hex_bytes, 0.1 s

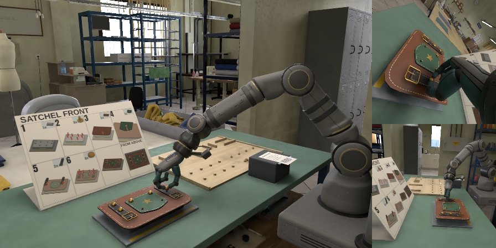R -65 403 799, -6 100 -3, -91 -7 -40, 4, tips 15 27 90, 15 49 92, 6 38 54. Base. Camera 450, 0 24 97, 100 1 0

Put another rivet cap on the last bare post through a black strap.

8017FB80D800800800FE7800800800800800800800800800800800800
